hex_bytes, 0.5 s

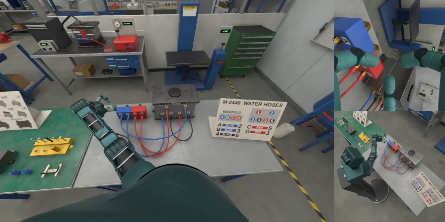R -374 553 501, 23 51 83, 62 -73 27, 33, tips 0 -25 137, 21 12 136, -22 13 137. Base. Camera 784, 0 78 63, 100 0 0

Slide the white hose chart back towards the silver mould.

8398627BD800800800C4E800800800800800800800800800800800800
